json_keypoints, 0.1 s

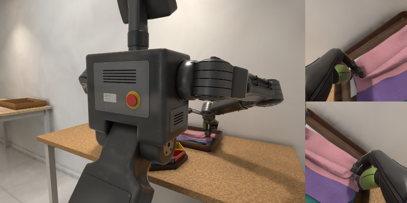R 600 -67 43, 18 8 -98, 98 6 18, 0, tips 15 44 122, 24 57 125, 3 56 124, -10 43 56, -22 42 51. L 605 121 40, 19 -8 -98, -98 1 -19, 0, tips 10 -53 122, 24 -45 124, 6 -66 123, -10 -43 56, -22 -42 51. Base. Camera -436 -342 386, 84 53 -14, 53 -85 1
{"right": {"points": [578.9, -75.9, 161.0, 590.1, -67.3, 41.4, 609.8, -66.1, 45.0], "thumb": [15.2, 43.5, 122.2], "index": [23.8, 57.5, 124.9], "middle": [2.8, 56.5, 124.2], "ring": [-9.7, 42.8, 56.0], "little": [-22.1, 41.5, 51.4]}, "left": {"points": [582.7, 130.4, 157.6, 595.3, 121.0, 38.2, 615.0, 120.8, 42.0], "thumb": [9.7, -52.5, 122.2], "index": [23.6, -44.7, 123.8], "middle": [6.2, -66.3, 123.1], "ring": [-10.3, -43.0, 56.1], "little": [-21.8, -41.8, 50.9]}, "base": [0.0, 0.0, 0.000]}

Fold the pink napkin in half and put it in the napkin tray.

{"right": {"points": [577.8, -76.6, 160.8, 589.1, -68.1, 41.2, 608.7, -66.9, 44.8], "thumb": [19.2, 69.5, 109.2], "index": [20.2, 41.9, 118.3], "middle": [4.8, 42.5, 117.2], "ring": [-10.7, 42.8, 56.0], "little": [-21.8, 41.5, 51.4]}, "left": {"points": [582.6, 130.6, 157.7, 595.3, 121.3, 38.3, 614.9, 121.1, 42.1], "thumb": [18.7, -79.5, 108.2], "index": [18.6, -32.7, 117.8], "middle": [5.6, -54.0, 119.5], "ring": [-10.4, -43.3, 55.9], "little": [-21.2, -41.0, 51.2]}}
